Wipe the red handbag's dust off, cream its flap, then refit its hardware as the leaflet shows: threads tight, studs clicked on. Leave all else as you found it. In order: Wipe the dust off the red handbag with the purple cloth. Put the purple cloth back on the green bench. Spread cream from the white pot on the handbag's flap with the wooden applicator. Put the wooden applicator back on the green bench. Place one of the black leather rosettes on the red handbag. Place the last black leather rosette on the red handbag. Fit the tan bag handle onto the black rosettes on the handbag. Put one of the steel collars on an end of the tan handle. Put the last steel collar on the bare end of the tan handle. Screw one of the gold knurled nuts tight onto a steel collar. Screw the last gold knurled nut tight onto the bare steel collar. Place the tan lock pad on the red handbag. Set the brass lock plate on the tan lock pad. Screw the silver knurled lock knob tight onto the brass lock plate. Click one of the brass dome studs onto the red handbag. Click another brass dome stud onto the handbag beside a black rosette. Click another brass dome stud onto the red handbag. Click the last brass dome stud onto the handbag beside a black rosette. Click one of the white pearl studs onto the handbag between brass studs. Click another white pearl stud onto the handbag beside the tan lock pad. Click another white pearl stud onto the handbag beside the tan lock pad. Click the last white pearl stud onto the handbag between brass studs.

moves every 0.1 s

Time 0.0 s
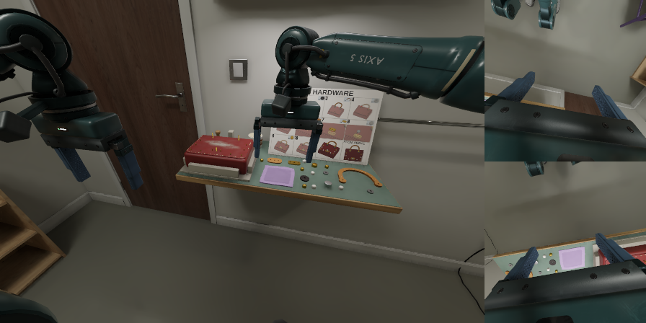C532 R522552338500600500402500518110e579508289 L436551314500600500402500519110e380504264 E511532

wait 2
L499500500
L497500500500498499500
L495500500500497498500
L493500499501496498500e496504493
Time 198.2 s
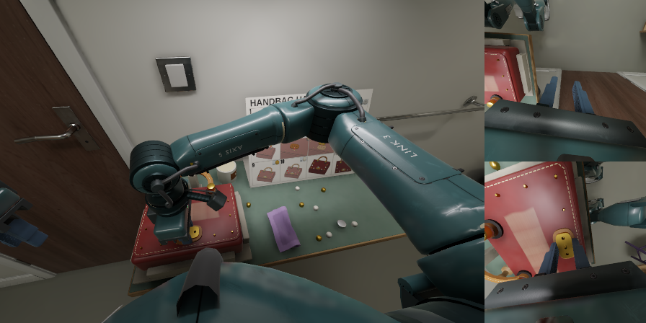C543 R468597293500600500517500401027e538536321 L401580282500600500400500498030e366537217 E490543

R500500500500500500508
hold
hold
R501493500
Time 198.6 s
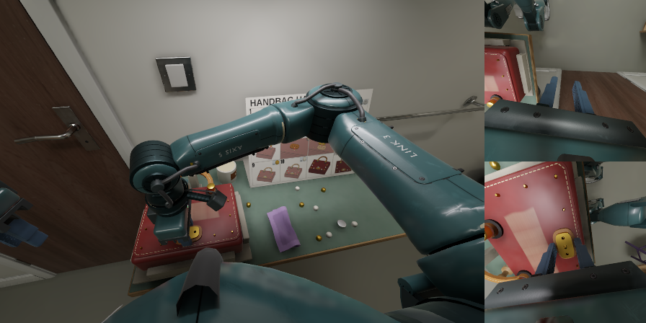C543 R468597293500600500517500401035e538536321 L401580282500600500400500498030e366537217 E490543

R504479500
R512474502500504500500
R523481503500509500500
R531492505500513500503
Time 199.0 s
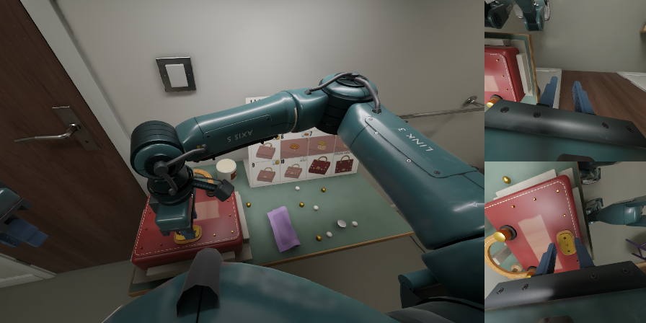C543 R473589294500600500511500401035e543531322 L401580282500600500400500498030e366537218 E490543

R535500505500517500500e536496503
R538506506500519500500e538498501
R541510507500519500500
R544511507499518499500
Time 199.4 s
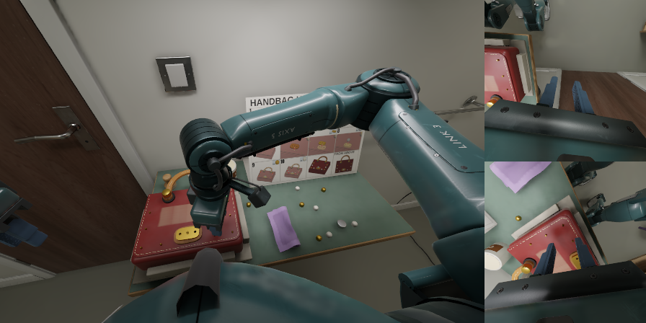C543 R489591297499600501485500401038e560531323 L401580282500600500400500498030e366537217 E490543

R544512506499519499500 L500500500
R544512506500519500500
R544512507500519500500
R544511507500518499500
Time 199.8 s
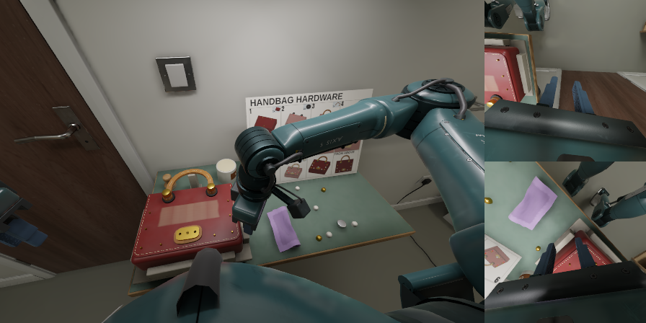C543 R507596300499600500459500409038e580534319 L401580282500600500400500498030e366537217 E490543

R544512507500519499500
R545512506500519499500e547504475
R545512506500519500500
R544511507500519500500
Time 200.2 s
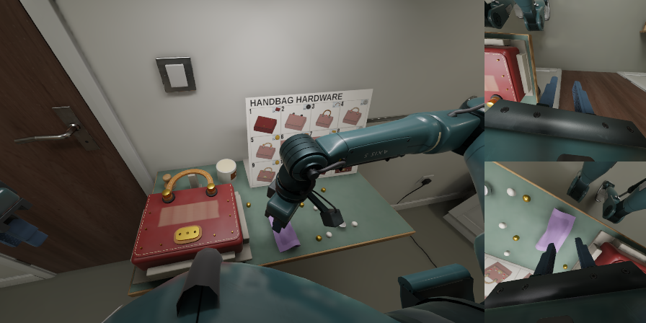C543 R526601303499600500435500424038e601537309 L401580282500600500400500498030e366537217 E490543

R544512507500519499500
R544511507500518499500
R544511506500518499500
R544512506500519500500
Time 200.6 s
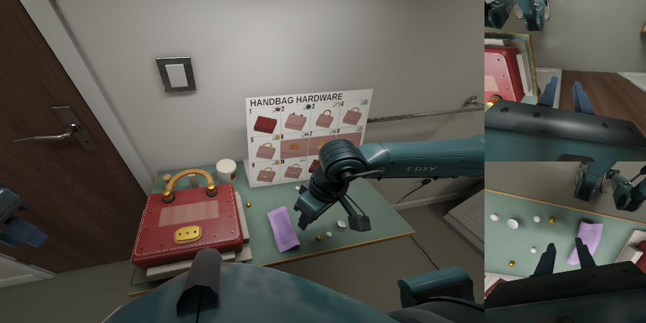C543 R545606306500600500417500444038e618540292 L401580282500600500400500498030e366537217 E490543

R544512507500519500500
R544511507500519499500
R543511506500518499500
R537510505500515499500
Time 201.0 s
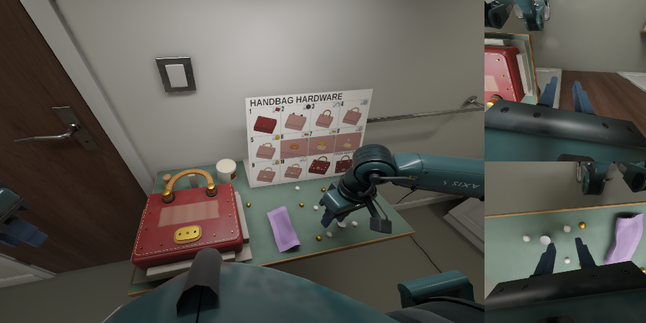C543 R563610309500600500405500469038e628541274 L401580282500600500400500498030e366537217 E490543

R528508504500512500500
R517504503500508500500
hold
R501500501
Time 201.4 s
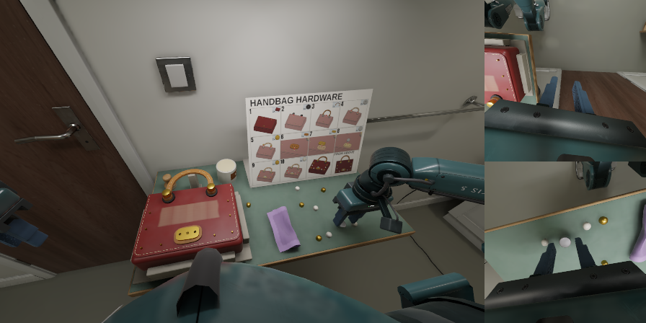C543 R571613311500600500402499481038e630541267 L401580282500600500400500498030e366537217 E490543

R500500500
hold
R500504500
R499510500
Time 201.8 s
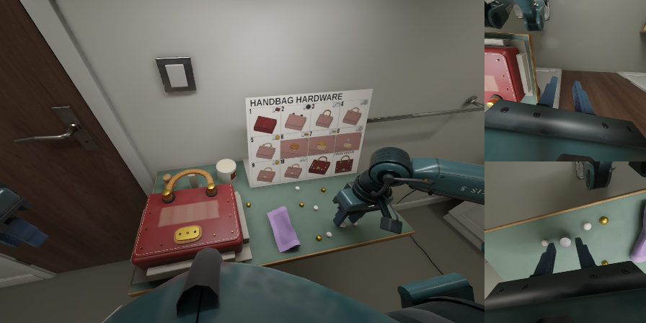C543 R571613311500600500402500481038e630541267 L401580282500600500400500498030e366537218 E490543

R499514500
R499514500
R500510500
hold
